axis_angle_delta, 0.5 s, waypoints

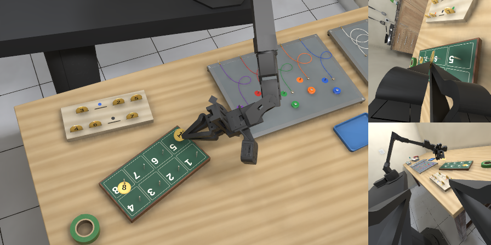R 311 -180 187, 28 94 -20, 95 -30 -10, 66. L 575 254 87, 0 -89 -45, -16 45 -88, 1. Camera 1064 86 960, -51 16 -84, 23 97 5

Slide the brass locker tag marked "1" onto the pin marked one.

right position: 0.0 0.0 0.0; rotation: -0.82 -0.56 -0.15 0.1
left position: 3.1 2.4 -2.8; rotation: -0.29 -0.66 -0.70 10.7; gripper: 0.0
